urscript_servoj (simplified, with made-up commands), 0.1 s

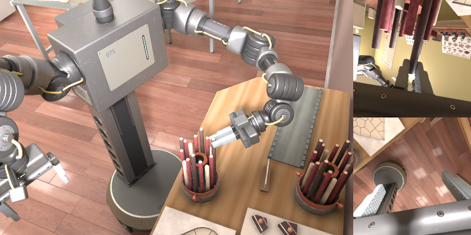R joints -13 140 18 102 -75 46 122, 420 -480 1248, 0 0 -100, 0 -100 0, 110. L joints 79 16 -74 63 -67 56 30, 535 -20 1090, -48 -84 -25, 87 -50 -1, 13. Torso joints 764. Base. Camera 901 -459 1813, -53 44 -73, 71 70 -10
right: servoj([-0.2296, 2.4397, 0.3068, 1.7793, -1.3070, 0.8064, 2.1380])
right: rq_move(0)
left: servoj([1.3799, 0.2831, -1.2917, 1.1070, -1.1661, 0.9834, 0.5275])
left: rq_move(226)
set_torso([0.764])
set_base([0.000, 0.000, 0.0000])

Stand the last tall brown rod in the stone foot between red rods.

left: servoj([1.3709, 0.2787, -1.3088, 1.0946, -1.1583, 0.9870, 0.5115])
left: rq_move(255)
set_base([0.000, 0.000, -0.0006])
